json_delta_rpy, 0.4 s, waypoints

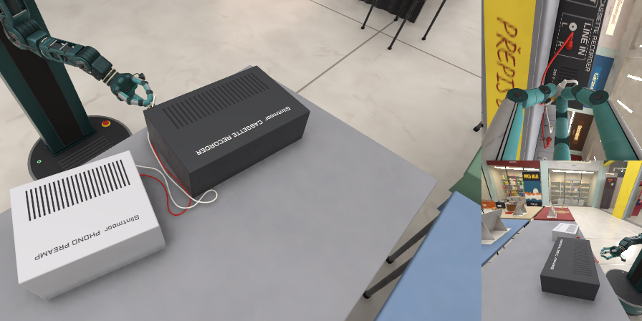R 547 146 848, 99 16 -5, 10 -31 95, 5, tips 0 -17 152, 6 4 148, -6 4 149. Base. Camera 1281 -255 1563, -38 48 -79, 73 68 6

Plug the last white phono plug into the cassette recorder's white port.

{"arm": {"position": {"x": -3.1, "y": -5.5, "z": 2.0}, "rotation": {"roll": -15.1, "pitch": 2.0, "yaw": 8.3}, "grip": 0.21, "thumb": {"thumb_x": 0.0, "thumb_y": 35.2, "thumb_z": -23.2}, "index": {"index_x": -28.7, "index_y": -16.8, "index_z": -28.9}, "middle": {"middle_x": 28.5, "middle_y": -16.8, "middle_z": -28.6}}}
